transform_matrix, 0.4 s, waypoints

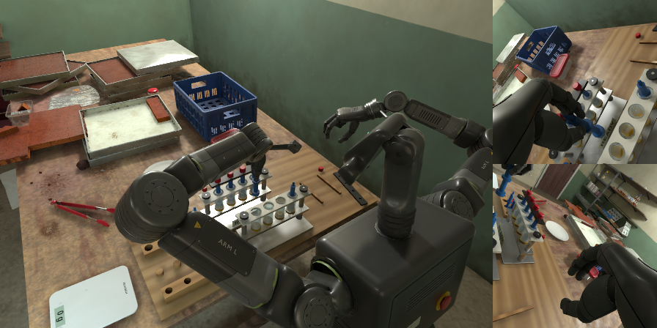R 502 -293 271, 23 25 -94, 63 70 34, 35, tips 15 21 125, 23 72 125, 6 72 125, -10 40 66, -21 39 60. L 467 60 284, 4 -2 -100, -84 54 -5, 7, tips 15 -35 124, 24 -57 125, 6 -58 125, -10 -43 56, -22 -42 51. Base. Camera -122 467 886, 66 -42 -62, -53 -85 1
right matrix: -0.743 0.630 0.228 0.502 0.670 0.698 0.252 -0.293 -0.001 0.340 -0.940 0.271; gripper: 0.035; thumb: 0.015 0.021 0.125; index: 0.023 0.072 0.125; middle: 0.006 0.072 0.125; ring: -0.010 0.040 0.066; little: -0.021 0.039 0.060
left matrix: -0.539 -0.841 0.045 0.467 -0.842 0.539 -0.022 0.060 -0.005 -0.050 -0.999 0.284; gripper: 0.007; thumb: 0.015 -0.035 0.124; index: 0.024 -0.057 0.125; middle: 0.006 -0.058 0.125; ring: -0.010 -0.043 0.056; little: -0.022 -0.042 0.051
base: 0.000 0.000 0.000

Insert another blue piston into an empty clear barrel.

right matrix: -0.743 0.630 0.228 0.501 0.670 0.698 0.252 -0.294 -0.001 0.340 -0.940 0.271; thumb: 0.014 0.021 0.125; middle: 0.007 0.073 0.125; ring: -0.010 0.040 0.067; little: -0.021 0.039 0.059
left matrix: -0.532 -0.845 0.046 0.437 -0.847 0.532 -0.021 -0.015 -0.007 -0.050 -0.999 0.262; gripper: 0.000; thumb: 0.016 -0.040 0.123; index: 0.023 -0.054 0.125; middle: 0.006 -0.056 0.124; ring: -0.010 -0.043 0.057; little: -0.021 -0.041 0.052
